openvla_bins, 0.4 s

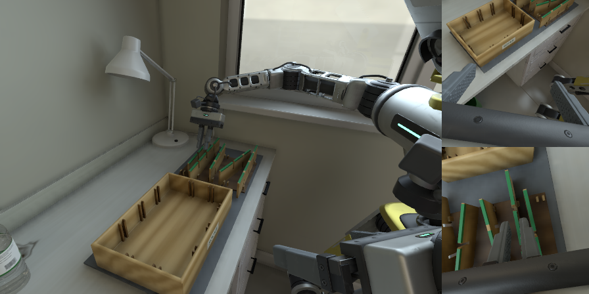R -65 -4 812, -19 98 2, -94 -19 28, 14. L 123 118 269, -36 24 90, 93 0 37, 110. Camera 492, 4 -88 -47

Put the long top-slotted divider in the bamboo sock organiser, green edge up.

127 131 129 128 128 128 33 128 128 128 128 128 128 255
